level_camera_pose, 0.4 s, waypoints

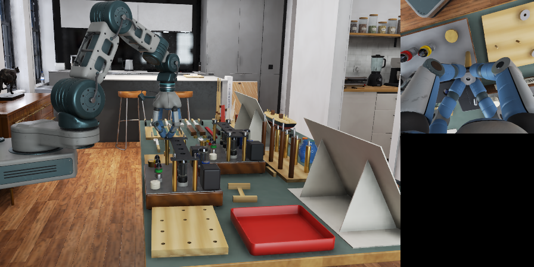R -119 290 1355, 0 100 0, 76 0 65, 16, tips 0 -16 157, 18 0 156, 0 19 157, -17 0 156. Base. Camera 470, 0 21 98, 100 -2 0
R470573589500600500576500565016t500500500i500500500m500500500r500500500 B500500500

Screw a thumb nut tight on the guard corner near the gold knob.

R470573589500600500599500485002t500520489i468501478m501466476r531501479
